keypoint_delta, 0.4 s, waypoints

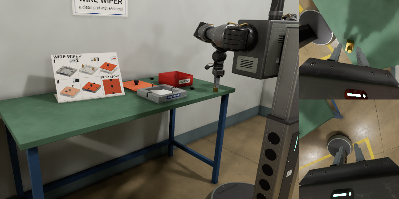R 751 343 1736, 0 100 0, 90 0 43, 30. L 486 435 1703, 0 100 0, 0 0 100, 44. Base. Camera 481, 1 31 95, 100 -2 0

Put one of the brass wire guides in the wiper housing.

R500500500 L500499501500501455500501543 B500500500
